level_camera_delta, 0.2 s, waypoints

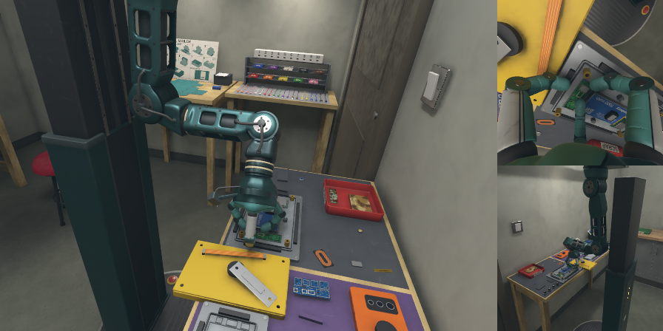R 38 440 479, 1 100 1, 17 -1 98, 35, tips 0 -26 136, 22 13 136, -23 13 137. Base. Camera 1305, 3 48 88, 100 -6 0

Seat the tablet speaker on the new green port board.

R511484519499500500499t500500500i500500500m500500500 B500500500
